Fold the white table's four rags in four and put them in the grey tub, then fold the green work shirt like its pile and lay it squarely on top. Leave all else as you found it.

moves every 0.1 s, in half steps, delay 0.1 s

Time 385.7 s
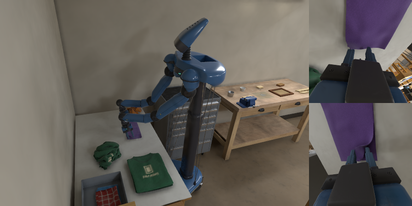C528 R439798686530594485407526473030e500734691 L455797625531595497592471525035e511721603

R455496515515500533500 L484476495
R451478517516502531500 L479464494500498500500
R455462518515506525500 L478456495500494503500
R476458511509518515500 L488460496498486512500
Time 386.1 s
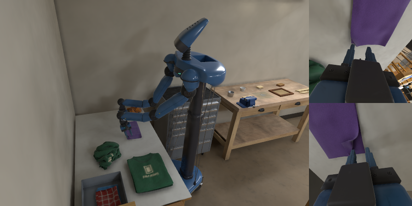C528 R429796689507600496403506476030e505736690 L451792624531595498592471526035e508719603

R500462503503530505500 L502468494496476517500
R514464499502536501500 L515474491498470519500
R520464498500536500500 L519476489498470519500
R521468499500536500500 L521480486498472519500
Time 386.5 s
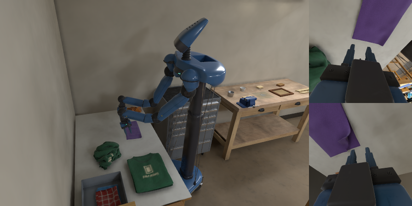C528 R426787690500600501400500496030e506737690 L450784622520598500589482541035e515726600

R520474501500534500500 L520482488496472520500
R520480501500534497500 L520486488495470519500
R520486501500536497500 L518490491496470517500
R518492499500534500500 L515494491498468512500
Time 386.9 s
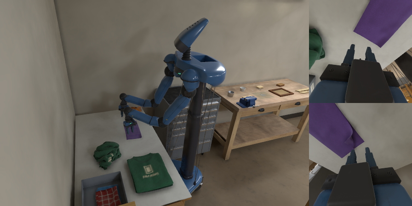C528 R431781690500600501403500522030e509738690 L455780620505600501580496560035e528734597

R517496501500532500500 L515494494500466503500
R517496501500532500500 L515494494500464500500
R516498500500532500500 L514496496500464500500
R516498500500532500500 L515496497501464498500
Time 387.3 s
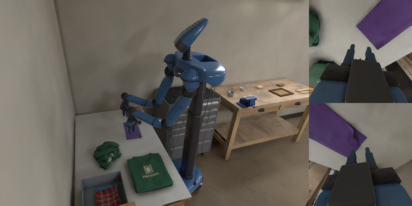C528 R435780691500600500412500547030e513740690 L458778618499600500562500579035e533737596

R517498501500532500500 L515496497501466498500
R519498502500532500500 L514496496500466500500
R517498501500532500500 L514498496498464499500
R517498501500532500500 L514498496498464499500
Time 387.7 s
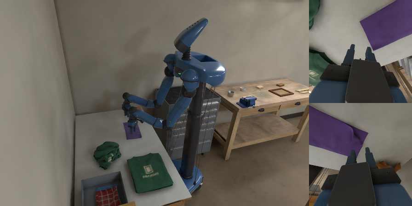C528 R439780691500600501426500567030e516741690 L461778617500600501538500592035e536738595

R517498501498532499500 L513496497500464500500
R517498501498532499500 L513496497500466500500
R517498501500532500500 L511498499500466500500
R519500502500532500500 L511500499500464500500
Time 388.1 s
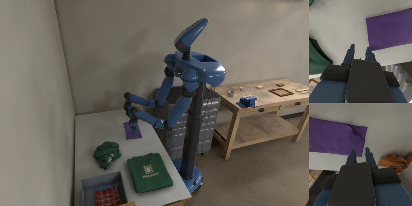C528 R442779691500600500445500584030e519742690 L464777616500600500511500599035e538739594

R519500502500532500500 L511498499500464500500
R517498501500532500500 L510498500500466500500
R516500503500530500500 L507498501500468500500
R512500502501518498500 L504500501500480500500
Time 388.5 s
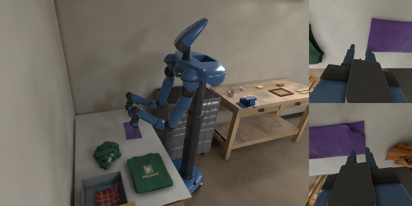C528 R446779691500600500467500595030e523742690 L466777616500600500484500599035e540740594

R503500500500506500500
hold
R500500500 L500500500500500500500
R501498498500498500494
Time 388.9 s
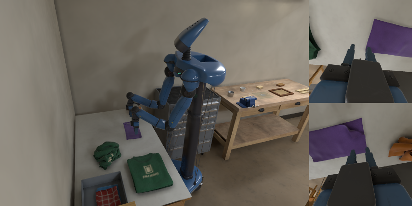C528 R448779691500600500476500597030e524743690 L467777617500600500475500597035e540740594

R502500491500488500500
R504502483500476500500
R505506478500470500500
R505508478500470500500
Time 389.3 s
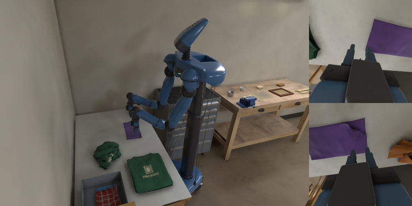C528 R448780690500600500467500594030e525743690 L467777617500600500475500597035e541740594

R504512480500470500494
R501514483500470500500 L500498500
R501516486500470500494
R504518485500470500500
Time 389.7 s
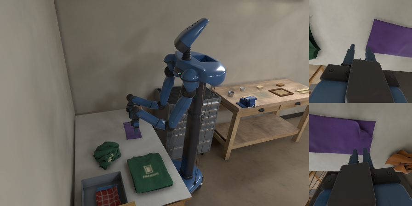C528 R448782685500600500446500584018e526743689 L467777617500600500475500597035e540740594

R503520487500470500497
R502522488500470500500
R500524490500470500500
R499526492500472500500
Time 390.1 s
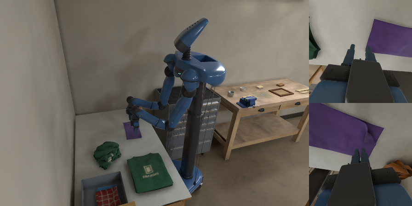C528 R449787682500600500428500569009e527743688 L467777617500600500475500597035e540740594

R499528494500474500500
R501532496500476500500
R500544497500486500500
R500552497
